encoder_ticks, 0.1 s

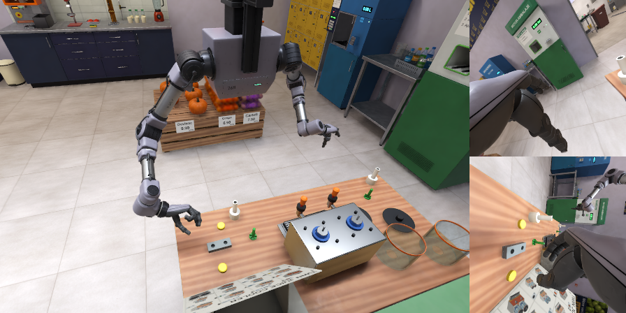R joints -6 38 85 99 -74 -156, 399 -340 172, 67 38 -64, -50 86 0, 36, tips 15 21 125, 23 72 125, 5 72 126, -11 40 66, -27 38 59. L joints -49 35 109 -25 -92 130, 99 580 213, -9 37 -92, 20 -90 -38, 96, tips 15 12 123, 26 -105 124, 5 -106 125, -11 -40 66, -27 -38 60. Torso joints 607. Base. Camera 982 -396 1038, -71 28 -64, 35 94 3
1980,2483,3017,3178,1203,275,36,15,21,125,23,72,125,5,72,126,-11,40,66,-27,38,59,1489,2443,3290,1768,997,3530,96,15,12,123,26,-105,124,5,-106,125,-11,-40,66,-27,-38,60,607,0,0,2048

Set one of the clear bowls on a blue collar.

1979,2484,3018,3178,1204,274,36,15,21,125,23,73,126,5,72,126,-11,40,66,-27,38,59,1487,2443,3291,1767,999,3531,96,15,12,123,26,-105,124,5,-106,125,-11,-40,67,-27,-38,60,607,9,21,2002
